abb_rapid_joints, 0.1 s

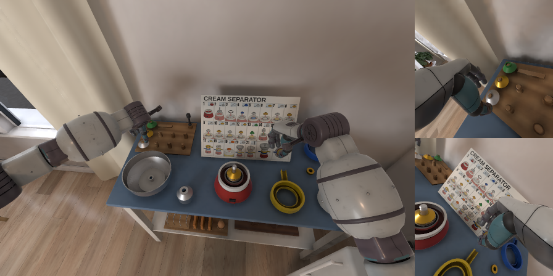R joints 12 48 11 111 52 -73 0, 586 -497 187, 0 0 -100, 99 16 0, 26, tips 21 35 153, 34 82 154, 9 81 154. L joints 73 22 -77 76 25 -91 99, 816 92 94, 1 1 -100, -71 -70 -1, 58, tips 21 -19 153, 34 -97 154, 9 -97 154. Torso joints 541. Base. Camera 147 -222 810, 65 -1 -76, -8 -99 -6
T_ROB_R: MoveAbsJ [11.6,48.0,11.1,110.6,51.7,-73.4,-0.4], vmax, fine, tool0;
T_ROB_R: g_MoveTo 26.5;
T_ROB_R: Set_thumb [21.0,34.6,153.3];
T_ROB_R: Set_index [33.6,81.5,154.3];
T_ROB_R: Set_middle [8.5,81.4,154.5];
T_ROB_L: MoveAbsJ [73.1,21.5,-77.0,76.5,25.4,-90.5,99.4], vmax, fine, tool0;
T_ROB_L: g_MoveTo 58.2;
T_ROB_L: Set_thumb [21.5,-18.6,153.2];
T_ROB_L: Set_index [34.2,-97.0,154.2];
T_ROB_L: Set_middle [8.9,-97.4,154.5];
Set_torso [541.1];
Set_base [0.0,0.0,0.0];

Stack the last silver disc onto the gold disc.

T_ROB_R: MoveAbsJ [11.6,48.0,11.1,110.7,51.7,-73.5,-0.4], vmax, fine, tool0;
T_ROB_R: g_MoveTo 26.6;
T_ROB_R: Set_thumb [21.2,34.3,152.6];
T_ROB_R: Set_index [33.4,82.2,154.3];
T_ROB_R: Set_middle [8.5,82.0,154.7];
T_ROB_L: MoveAbsJ [72.2,21.2,-77.3,74.6,24.3,-88.9,99.8], vmax, fine, tool0;
T_ROB_L: g_MoveTo 58.1;
T_ROB_L: Set_thumb [21.6,-18.3,153.2];
T_ROB_L: Set_index [34.2,-97.2,154.2];
